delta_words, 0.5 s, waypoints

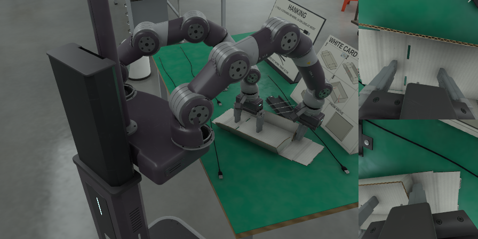R 386 812 1032, -13 98 12, 71 18 -68, 0. L 216 824 1144, 1 100 1, 71 0 -71, 94. Base. Camera 838, -4 56 82, 100 7 0

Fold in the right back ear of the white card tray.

R left 24 away 39 tipaway 0 L left 3 down 15 near 1 cw 1 tipleft 1 open 1 B500500500
